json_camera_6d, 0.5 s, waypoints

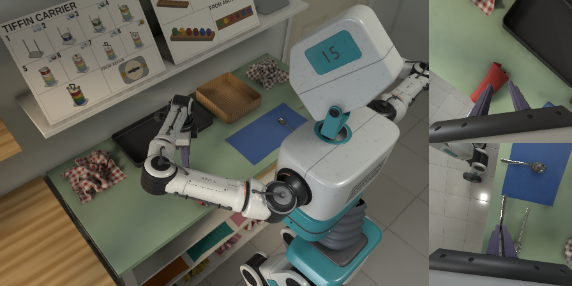R 495 -185 1654, -1 67 74, -69 -53 48, 6. L -103 55 1368, -1 67 74, 3 -74 67, 44. Base. Camera 1942, 0 -67 -74
{"right": {"position": [0.495, -0.185, 1.654], "rotation": [-0.720, 0.511, -0.470, -0.694, -0.535, 0.482], "gripper": 0.006}, "left": {"position": [-0.103, 0.055, 1.368], "rotation": [-1.000, -0.025, 0.015, 0.028, -0.739, 0.673], "gripper": 0.044}, "base": [0.000, 0.000, 0.000]}

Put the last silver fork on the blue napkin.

{"right": {"position": [0.421, -0.165, 1.627], "rotation": [-0.219, 0.720, -0.659, -0.976, -0.164, 0.146], "gripper": 0.004}, "left": {"position": [-0.103, 0.055, 1.368], "rotation": [-1.000, -0.025, 0.015, 0.028, -0.739, 0.673], "gripper": 0.044}, "base": [0.000, 0.000, 0.000]}
